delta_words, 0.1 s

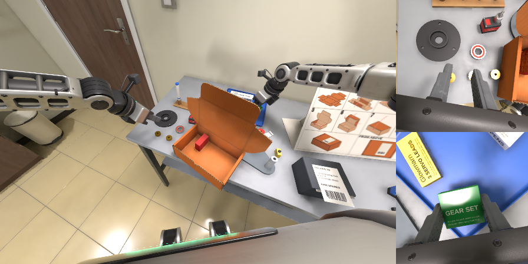R 277 431 492, -16 96 22, 81 0 59, 55. L -170 363 361, 34 82 46, 78 3 -62, 30. Base. Head -8 52. Camera 492, 0 78 62, 100 0 0

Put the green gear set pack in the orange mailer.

R right 2 up 33 near 7 cw 1 close 10 L right 0 B500500500
